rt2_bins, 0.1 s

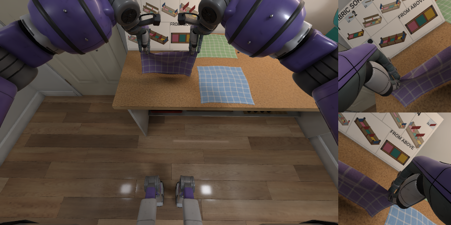R 629 -100 140, 1 0 -100, 100 -1 1, 0, tips 15 41 123, 21 55 125, 4 56 125, -13 51 122. L 631 97 138, 1 0 -100, -100 1 -1, 0, tips 16 -44 122, 21 -58 124, 5 -59 124, -12 -56 122. Base. Head 0 62. Camera 169 0 445, 47 0 -88, 0 -100 0

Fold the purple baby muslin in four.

0 128 128 129 128 128 128 254 128 128 128 128 128 128 128 128 128 128 128 128 128 128 129 128 128 128 255 128 128 128 128 128 128 128 128 128 128 128 128 128 128 128 128 128
